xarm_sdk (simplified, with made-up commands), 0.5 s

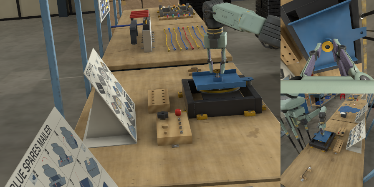R 601 -93 146, -3 -9 -100, -95 31 0, 33. Base. Camera 856 1699 614, 4 -96 -29, -100 -1 -9
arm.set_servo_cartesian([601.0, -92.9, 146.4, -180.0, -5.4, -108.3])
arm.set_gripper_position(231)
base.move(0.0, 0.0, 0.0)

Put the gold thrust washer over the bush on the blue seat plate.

arm.set_servo_cartesian([601.0, -92.6, 139.4, -180.0, -5.4, -108.3])
arm.set_gripper_position(1)
